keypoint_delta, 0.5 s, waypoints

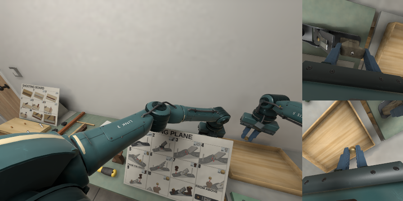R 481 422 333, 0 100 0, -80 0 60, 17. L 311 495 378, 5 99 16, 97 0 -25, 56. Base. Camera 597, 0 53 85, 100 0 0

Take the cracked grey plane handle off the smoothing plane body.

R500500500487500510513500490 L500486500490500502510500497 B500500500
